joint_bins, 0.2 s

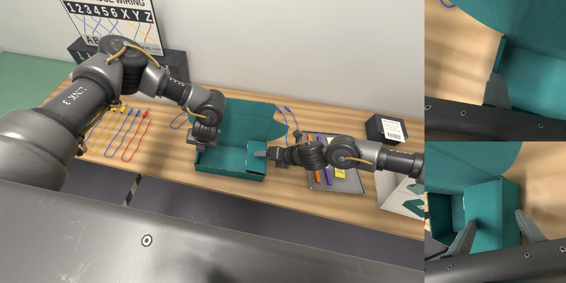R joints 64 40 -105 103 -21 -19 -54, 496 -125 80, 30 54 -78, 21 -84 -50, 68. L joints 81 9 -118 97 -73 -26 4, 488 136 90, 24 18 -95, 6 -98 -18, 0. Torso joints 862. Base. Camera 115 12 744, 52 11 -85, 20 -98 0

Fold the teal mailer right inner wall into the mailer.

133 111 120 134 112 84 148 158 128 128 128 128 127 128 128 1 127 128 128 128
